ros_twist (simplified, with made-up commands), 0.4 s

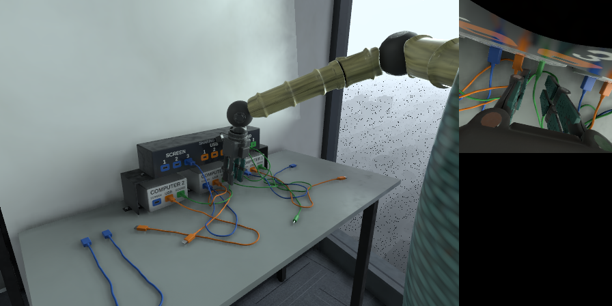R 855 -142 53, 16 3 -99, 14 -99 -1, 32. Camera 79 353 430, 81 -50 -30, -53 -85 -2

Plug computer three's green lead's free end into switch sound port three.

twist: {linear: {x: -0.047, y: -0.008, z: 0.219}, angular: {x: -0.01, y: 0.01, z: 0.21}}
gripper: {position: 0.032}
